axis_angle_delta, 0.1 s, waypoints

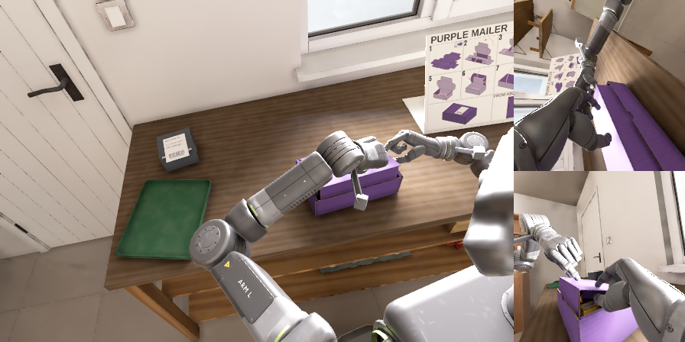R 490 -168 101, -1 93 -38, 69 28 67, 1, tips 9 37 124, 17 62 124, 7 45 63, -10 43 56, -22 42 51. L 473 -77 131, 50 -6 -86, 12 99 0, 33, tips 15 -14 124, 15 -80 125, 6 -43 75, -10 -40 66, -21 -39 60. Base. Camera 37 274 770, 65 -12 -75, -33 -93 -14

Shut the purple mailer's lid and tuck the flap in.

right position: 0.1 -2.3 1.2; gripper: 3.0; thumb: 0.8 -2.3 -0.1; index: -0.2 1.7 0.1; middle: 0.0 -0.2 0.9; ring: 0.0 -0.2 0.7; little: 0.0 -0.2 0.5
left position: 0.0 0.0 -0.2; gripper: 3.4; thumb: 0.0 0.0 0.0; index: -0.1 0.0 0.0; middle: 0.0 0.0 0.0; ring: 0.0 0.0 0.0; little: 0.1 0.0 0.0
base: 0.0 0.0 0.0
